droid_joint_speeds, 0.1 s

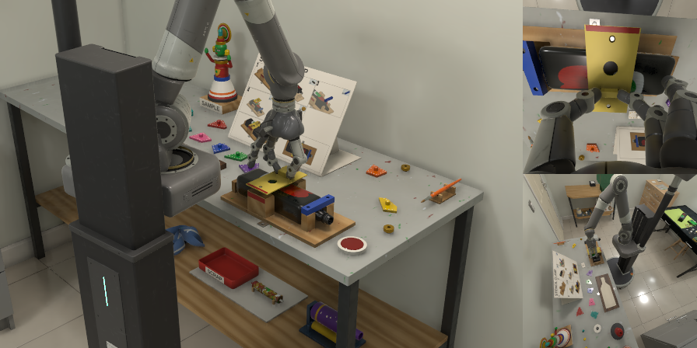R joints 49 14 36 138 -26 36 -92, 396 -92 112, 0 0 -100, 12 99 0, 25, tips 0 -26 175, 30 95 176, 0 22 177, -30 95 176. Torso joints 754. Base. Camera -968 -1132 950, 69 57 -45, 63 -78 -1

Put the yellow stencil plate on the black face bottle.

[-0.13, 0.15, -0.13, 0.00, -0.15, -0.15, 0.22, 0.93, 0.000, 0.000, 0.000, 0.000, 0.000, 0.000, 0.000, 0.000, 0.000, 0.000, 0.000, 0.000, 0.000, 0.000, 0.000, 0.00]
